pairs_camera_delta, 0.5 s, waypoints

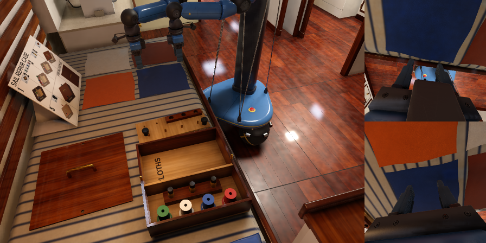R -213 -291 1239, 7 71 70, -21 -68 70, 54. L -19 -330 1259, 7 71 70, -22 -67 71, 53. Base. Camera 1484, -7 -71 -70

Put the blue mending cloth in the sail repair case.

R: position x=+7 y=+62 z=+45 | L: position x=+8 y=+62 z=+45 rotation rx=-0.3 ry=-0.3 rz=+0.4 | base forward=+0 left=+0 turn_left=+0.0
